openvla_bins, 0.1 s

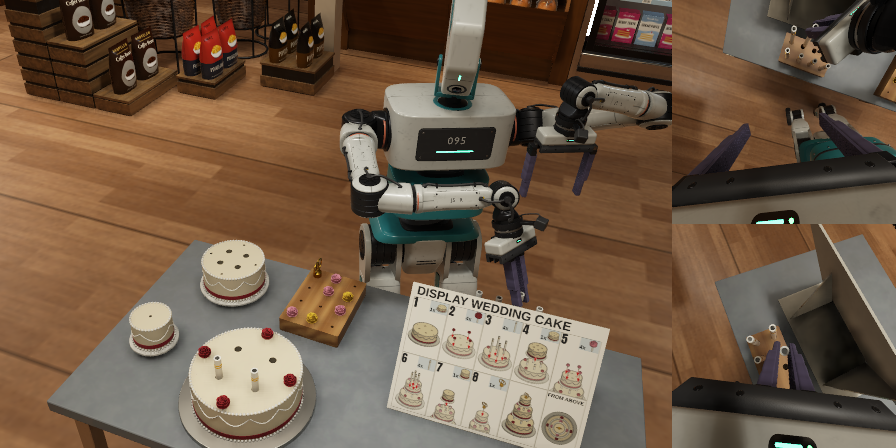R 436 178 1469, 23 94 27, -77 34 -53, 15. L 532 -84 1540, -4 81 59, -99 3 -12, 128. Base. Camera 1979, 4 -81 -59

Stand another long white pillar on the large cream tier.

113 118 125 128 128 128 16 128 128 128 128 128 128 255 128 128 128
